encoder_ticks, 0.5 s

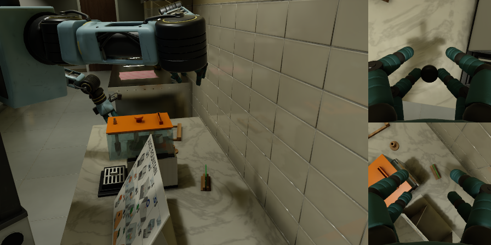R joints 89 79 -80 128 -103 75 -49, 471 -270 1210, 46 9 -88, 18 -98 0, 55, tips 19 -36 131, 19 35 131, -19 36 131, -19 -35 131. L joints 45 52 -80 109 -139 54 -55, 456 152 932, 35 -21 -91, -51 -86 0, 42, tips 18 29 131, 19 -29 131, -19 -19 133, -19 19 133. Torso joints 873. Base. Camera -259 -846 1423, 71 59 -38, 63 -77 -1
3064,2947,1136,3509,882,2906,1489,55,19,-36,131,19,35,131,-19,36,131,-19,-35,131,2562,2640,1135,3285,472,2662,1420,42,18,29,131,19,-29,131,-19,-19,133,-19,19,133,873,0,0,2048

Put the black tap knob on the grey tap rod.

3064,2946,1135,3509,882,2906,1489,54,19,-36,131,19,36,131,-19,35,131,-19,-35,131,2620,2698,1162,3491,534,2778,1397,42,18,29,131,19,-29,131,-19,-5,129,-19,5,129,873,0,0,2048
